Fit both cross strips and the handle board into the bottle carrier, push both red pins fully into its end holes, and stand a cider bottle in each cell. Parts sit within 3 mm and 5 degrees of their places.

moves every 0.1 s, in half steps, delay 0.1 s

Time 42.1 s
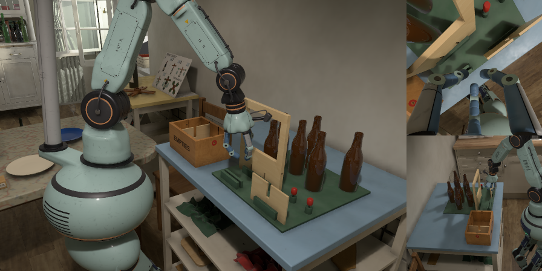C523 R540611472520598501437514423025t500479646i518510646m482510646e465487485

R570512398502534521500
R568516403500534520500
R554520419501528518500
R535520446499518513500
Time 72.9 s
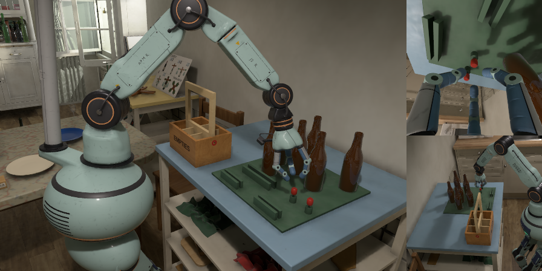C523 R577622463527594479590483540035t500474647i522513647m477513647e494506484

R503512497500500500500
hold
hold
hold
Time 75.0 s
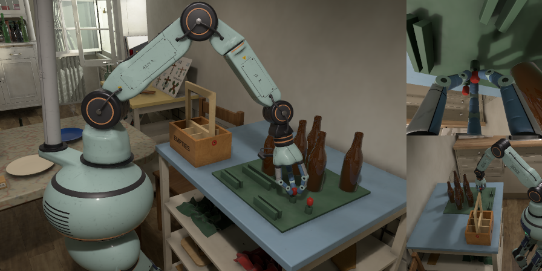C523 R578634463527594479590483540016t500486648i515509648m486508648e501513483

Rt500510495i488493493m513493492
Rm512493493
hold
Rm511493494
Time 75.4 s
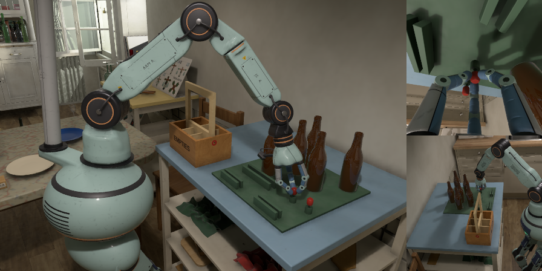C523 R578634463527594479590483540014t500487647i515508647m487508647e501513483

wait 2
R500494500
R500486500
R497476501
R491466505498498499500
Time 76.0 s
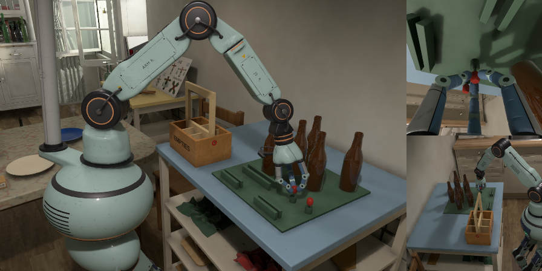C523 R578632463527594479590483540014t500487647i515508647m487508647e501512483

R478460514496492500500
R459456528493486501500
R435460541490482502500
R417464553488476503500
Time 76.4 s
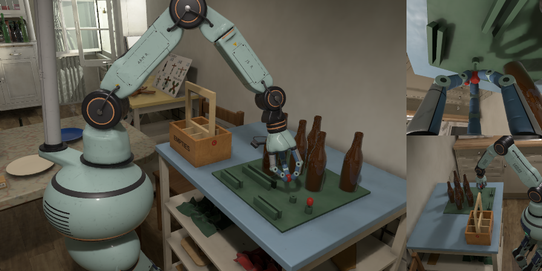C523 R571623467529593478587485547014t500487647i515508647m487508647e494505486

R406472558486472502500
R398478561484472502500
R397480563481472503500
R398480566479472502500
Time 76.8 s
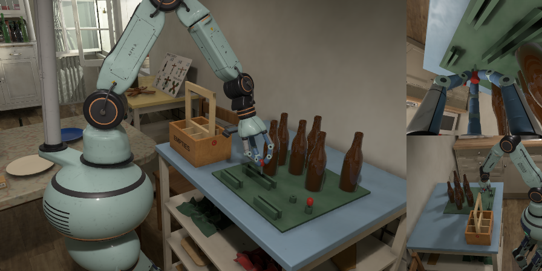C523 R550617480533590473575492566014t500487647i515508647m487508647e477494493

R398480566480474500500
R397478568480474500500
R402478568478474499500
R403478568477474498500
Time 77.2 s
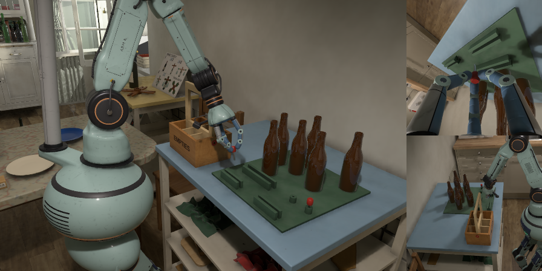C523 R528612495541585467560502580014t500487647i515508647m487508647e459487498

R404476571477476498500i487494493m510493494
R405474574474478499500
R408472577472478498500
R414472580472480498500
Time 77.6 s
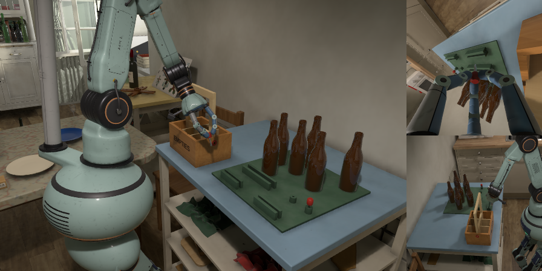C523 R507606510550577460544517588014t500487647i514508646m487507646e447484500

R416474585472480498500
R420476589470482499500
R425476593468484499500
R428478597465484500500
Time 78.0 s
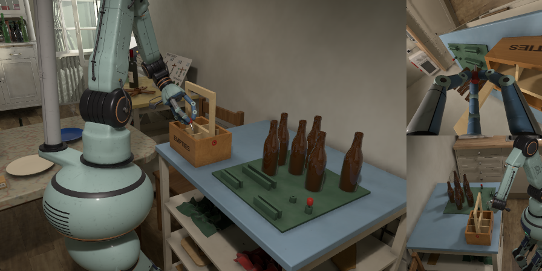C523 R489599529558566452532536588014t500487647i514508646m486507646e443486508

R436484603463484499500
R442492610462484501500
R452502612462486501500t500509495i489494494m511495494
R460514614461486500500
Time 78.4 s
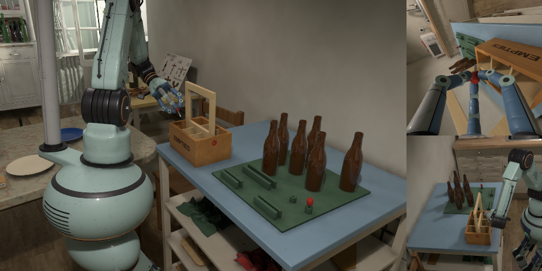C523 R476595551565551444522558578014t500487647i514508646m486507646e438495528

R470530616460486502500
R480542614459486503500
R492558606459486503500
R500572597459486503500
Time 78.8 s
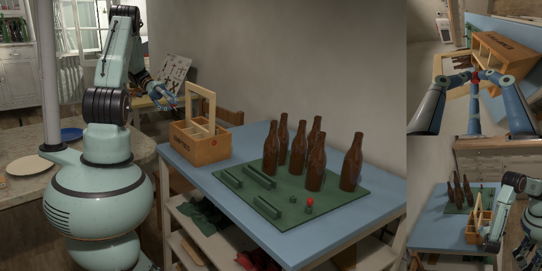C523 R470601576571534438514580559014t500487646i514509646m487508646e432515552

R509584583458486505500
R516590566458488505500
R522582545464490506500
R522564525473490506500
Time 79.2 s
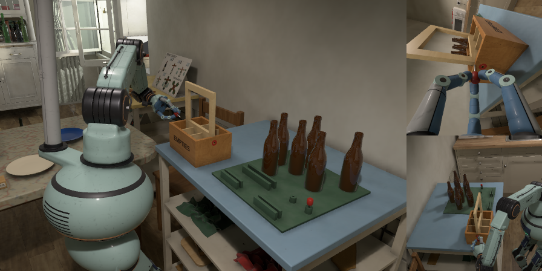C523 R472619593575517436506594533014t500487646i514509646m487508646e430546568

R516542507483492503500
R511524496491496500500
R507510494
R504504495
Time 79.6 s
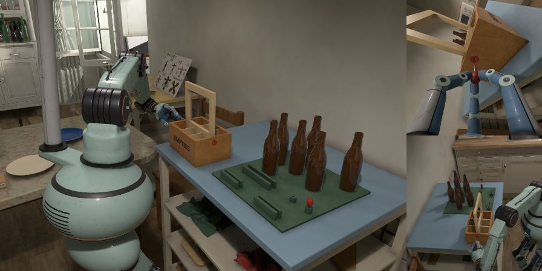C523 R476626594577511437504597522014t500487646i514509646m487508646e431559571

R503502497
hold
R501500498
hold
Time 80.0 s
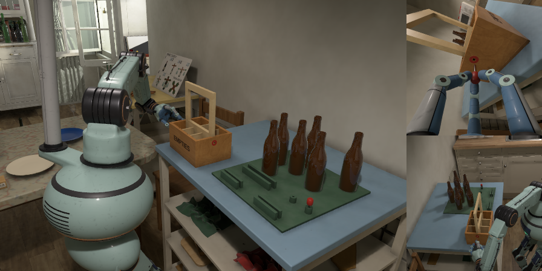C523 R476626594577511437504597522014t500487646i514509646m487508646e431559571

hold
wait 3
R503500497500504500500
R504498495500506500500
R507498494498506499500i488493493m510494495
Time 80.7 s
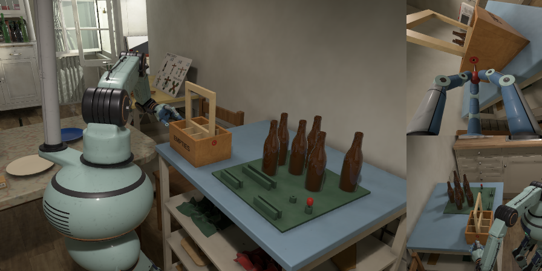C523 R476626593576511437504597522014t500487646i514509646m487508646e432559571

R508498493498508499500
R507498490498508499500
R506498492
R506500492500502500500
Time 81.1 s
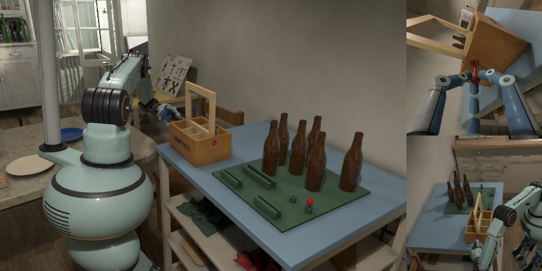C523 R478626592573510432506598521014t500487646i514508646m487508646e434559571

R507500490500502500500
R507500490
R507500490
R506500492
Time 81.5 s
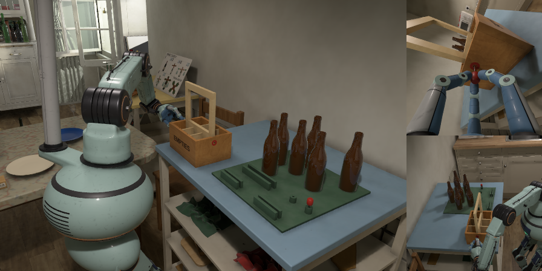C523 R479626590572510432506598521014t500487646i514508646m487508646e435558571

R505500494500502500500
R502500495
hold
hold
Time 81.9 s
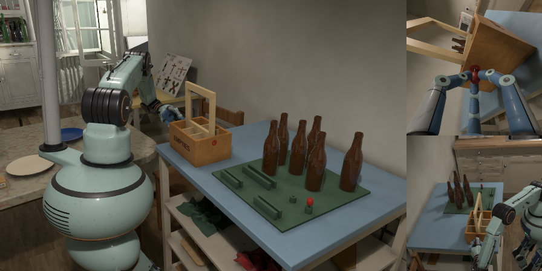C523 R480626588572510431506598520014t500487646i514508646m487508646e436557571

R501500498
R503500497
R506500492
R507500490
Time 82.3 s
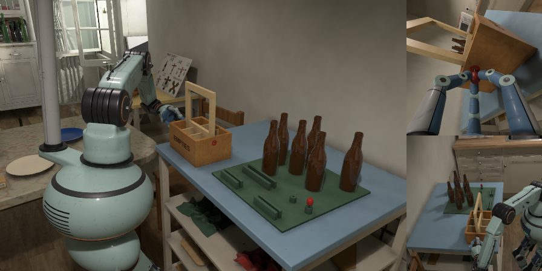C523 R481626588572510431506598520014t500487646i514508646m487508646e436557571

R508500488
R506500487
R504498491
R502498495
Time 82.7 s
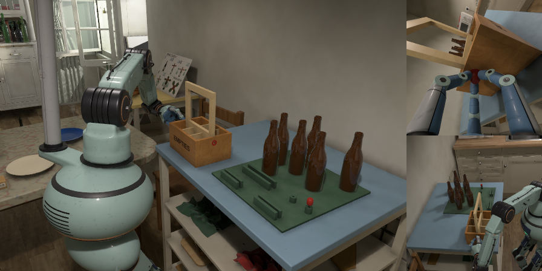C523 R482626585572510431506598520014t500487646i514508646m487508646e437555570

hold
hold
Rt500506497i491494495m508496496
Rt500502499i497498499m503499499
Rt500499500i501501500m499500500
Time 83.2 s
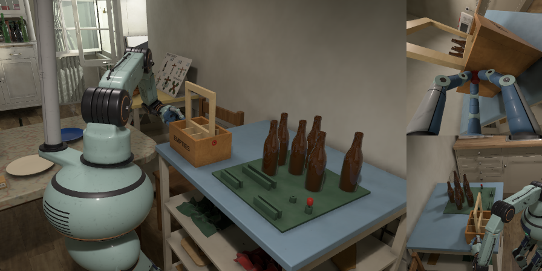C523 R482625584572510431506598521014t500487646i514509646m486508646e437554570

Rt500497500i503502500m497501500
Rt500495500i504502500m496502500
Rt500491500i506503500m494504500
Rt500490500m496502500
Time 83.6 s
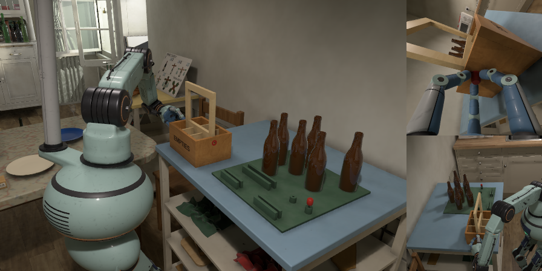C523 R482625584572510431506598521021t500483646i517511646m483510646e437554570

Rt500491500i505502500m498501500
Rt500493501i504502500
Ri502501500
R500500500t500503499i496497499m504498498
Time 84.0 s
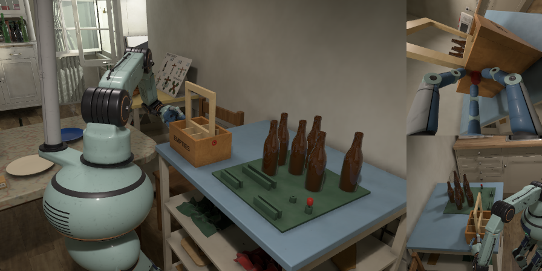C523 R482625584572510431506598521034t500473646i521513646m480511646e437554570

R499502502t500509497i492495497m509495496
Rt500511497i489493496m511494495
R499500502t500507498
Rt500504499m506497498
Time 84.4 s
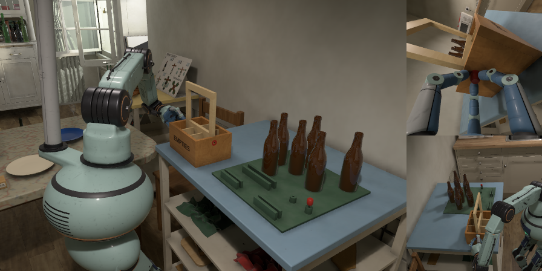C523 R482626585572510431506598520018t500482644i515508644m486507644e437555570

Rt500494503i506505503m493505503
Ri507506504m491506504
Ri508506504m491507504
R497500507i503502501m497502501
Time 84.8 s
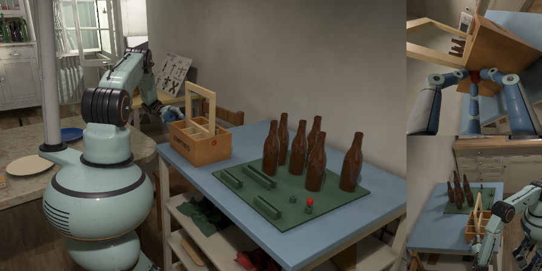C523 R482626585572510431506598521029t500478646i520512647m480511647e437555570

R489498515t500497500i502501499m498501499
R478484514506500505500t500497500i501500499m500500499
R469466506514500508500
R464444477524502515500
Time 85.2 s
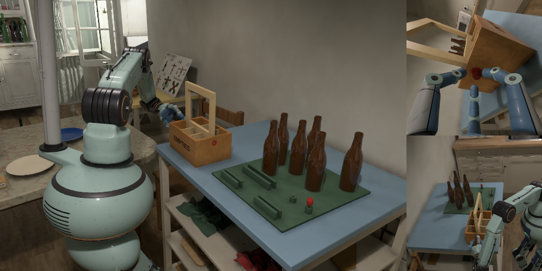C523 R479623587571514431504597524035t500475646i522513646m478513647e436554570

R467428448534504522500
R475422423538508524500
R485426406537508525500
R499434394536508527500
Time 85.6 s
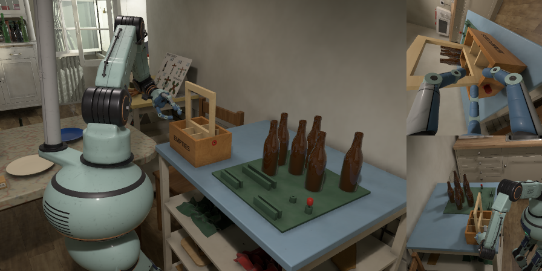C523 R472609575566541437490588547036t500474646i523513647m478513647e434525558

R513446388534510526500
R526460384533512528500
R536472387532512527500
R546484387529512524500
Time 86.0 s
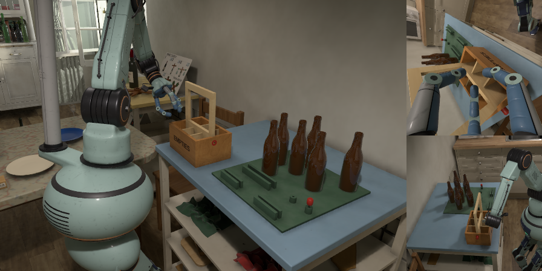C523 R476600550551569448477569569036t500474646i523513647m478513647e439495529

R554494390527512523500
R563502395525514522500
R570508398524514520500
R574514404523514517500
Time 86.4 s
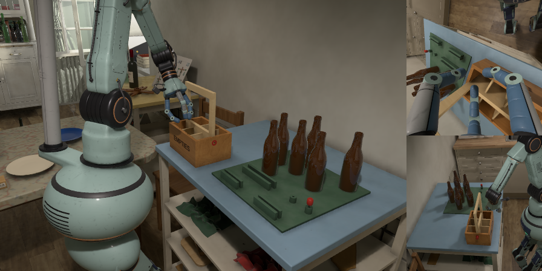C523 R488599527533586460474549583036t500474646i523513647m478513647e442484501

R577518407521514516500
R583520408522514514500
R586522411519516511500
R589524415517516510500
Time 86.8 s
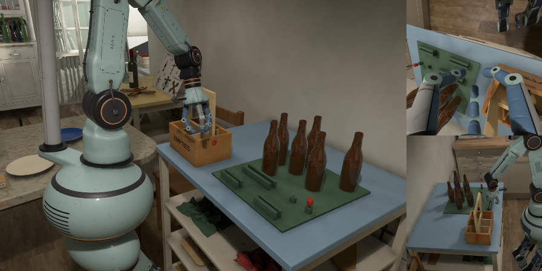C523 R505604507518595473479530593036t500474646i523513647m478513647e442482492

R591528416516518507500
R592528418515518505500
R595528420514518504500
R595528425513518501500
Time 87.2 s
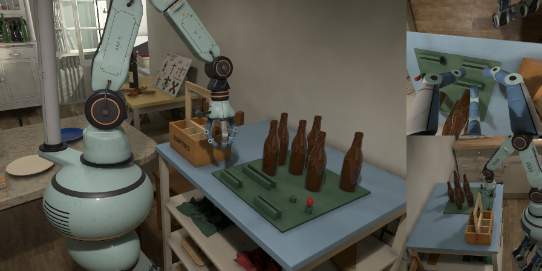C523 R525610489508598484490517598036t500474646i523513647m478513647e457485493

R595528425512518499500
R597528425512520499500
R597526430511520496500
R602526430511520494500
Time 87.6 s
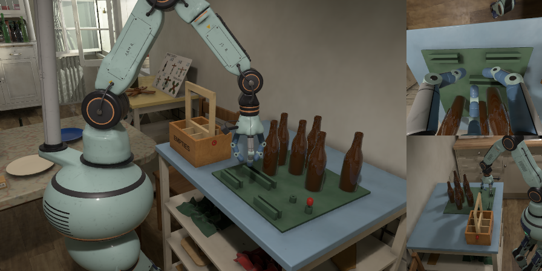C523 R545615473506600493504507600036t500474646i523513647m478513647e477493487

R604524430511520494500
R603522432510518492500
R603520437509518489500
R599520441508518488500
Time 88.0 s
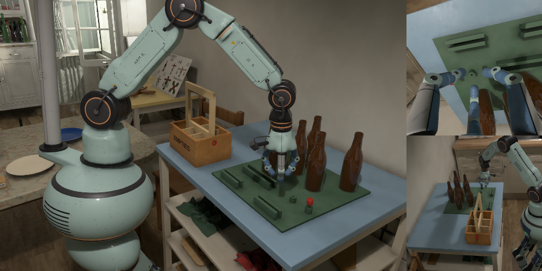C523 R568620459510600500519498598036t500474646i523513647m478513647e493504477

R589522448507516490500
R567522462506512492500
R543520478503508493500
R520514489
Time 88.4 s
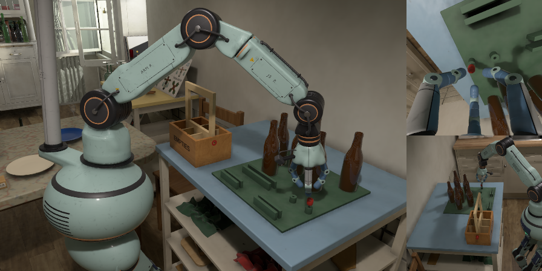C523 R585624449516599504529492595036t500474646i523513647m478513647e504516469

R505510498
R500504500
hold
hold
R500508500
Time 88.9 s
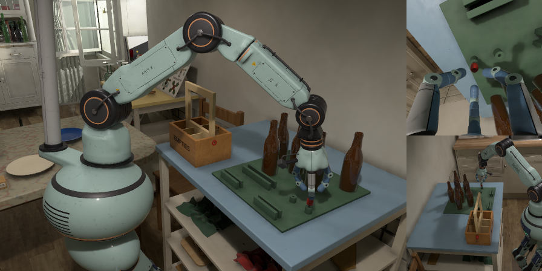C523 R587626448517598504530491595036t500474646i523513647m478513647e505519468

R500516500
R500528500
R499536502
R500530500
